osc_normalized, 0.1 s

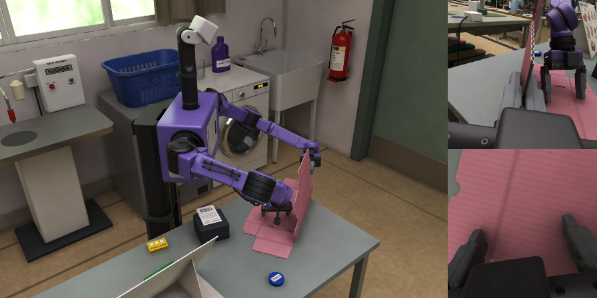R 387 9 821, -9 51 -86, 98 18 0, 94. L 527 160 948, -8 -100 0, -99 8 -8, 7. Base. Camera 400 -1347 1889, -15 86 -49, 99 15 -3

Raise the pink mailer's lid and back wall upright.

[0.021, -0.045, 0.000, 0.005, 0.002, 0.051, -1.00, -0.001, -0.024, 0.006, 0.014, 0.000, 0.032, 0.85, 0.000, 0.000, 0.000]
